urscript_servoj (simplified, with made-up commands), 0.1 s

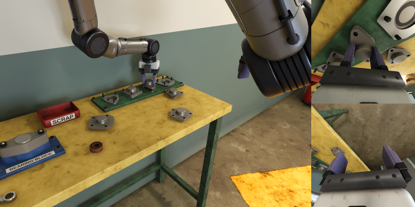R joints 42 3 -56 74 35 -97 52, 517 21 1081, 0 0 -100, 0 -100 0, 94. L joints 1 17 26 73 15 -82 30, 345 523 906, 0 0 -100, 87 -50 0, 42. Torso joints 651. Base. Camera 21 -449 1323, 31 83 -47, 94 -34 2
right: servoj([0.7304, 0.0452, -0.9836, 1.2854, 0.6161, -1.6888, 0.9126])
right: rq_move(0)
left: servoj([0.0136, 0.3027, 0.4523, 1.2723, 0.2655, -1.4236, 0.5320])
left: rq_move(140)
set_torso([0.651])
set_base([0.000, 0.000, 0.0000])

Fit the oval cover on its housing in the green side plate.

right: servoj([0.7308, 0.0446, -0.9836, 1.2840, 0.6160, -1.6881, 0.9122])
left: servoj([0.0166, 0.3021, 0.4510, 1.2569, 0.2639, -1.4102, 0.5300])
left: rq_move(173)
set_base([0.000, 0.000, -0.0001])
